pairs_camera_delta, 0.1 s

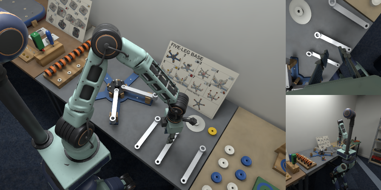R 122 196 1050, -5 58 81, 13 81 -57, 42. Base. Camera 1091, 4 -59 -80

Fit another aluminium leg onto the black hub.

position x=+50 y=+37 z=-17 rotation rx=+0.5 ry=-9.8 rz=-15.1 | base forward=+0 left=+0 turn_left=+0.0
